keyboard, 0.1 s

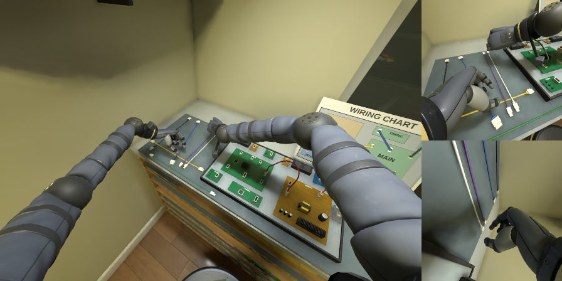R 50 569 635, 43 64 64, -83 0 56, 12, tips 15 28 125, 15 66 126, 6 43 74, -10 40 66, -21 39 59. L -141 561 495, 48 81 -33, -57 0 -82, 14, tips 15 -26 125, 15 -67 125, 6 -44 74, -10 -40 66, -22 -39 60. Base. Camera 625, 0 71 70, 100 0 0

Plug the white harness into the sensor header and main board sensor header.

R> f2 w2 L> d1 f1 x1
